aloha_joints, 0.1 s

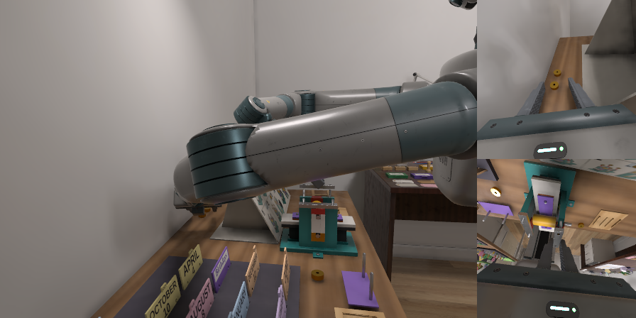R joints 91 13 -93 96 -47 100 -105, 399 -6 156, -68 -12 -72, 18 -98 0, 17. L joints 81 29 -103 82 -57 15 -44, 763 -20 40, 36 -78 -50, -91 -42 0, 61. Torso joints 660. Camera 281 793 363, 39 -90 -17, -92 -39 -3
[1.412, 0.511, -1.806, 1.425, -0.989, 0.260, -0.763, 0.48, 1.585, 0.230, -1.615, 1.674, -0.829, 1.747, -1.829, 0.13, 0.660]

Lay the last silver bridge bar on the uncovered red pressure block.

[1.412, 0.511, -1.807, 1.425, -0.989, 0.260, -0.763, 0.48, 1.581, 0.233, -1.617, 1.676, -0.834, 1.746, -1.831, 0.00, 0.660]
